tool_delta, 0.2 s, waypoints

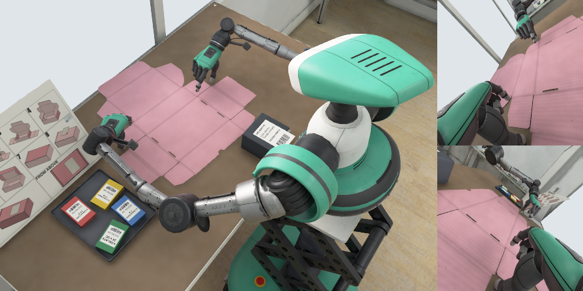R -20 1138 1120, -17 96 -23, -57 -29 -77, 50, tips 15 3 124, 16 91 126, 6 44 74, -10 40 66, -22 39 60. L -278 1137 877, 5 96 27, -20 27 -94, 50, tips 15 -2 125, 15 -91 126, 6 -44 74, -10 -40 66, -21 -39 60. Base. Camera 1164, 2 80 59, 100 -3 0

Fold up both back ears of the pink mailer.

R501499509500500500499t500500501i500500500m500500500r500500500l500500500 L501502508500500500499t500500500i500501500m500500499r500500500l500500500 B500500500
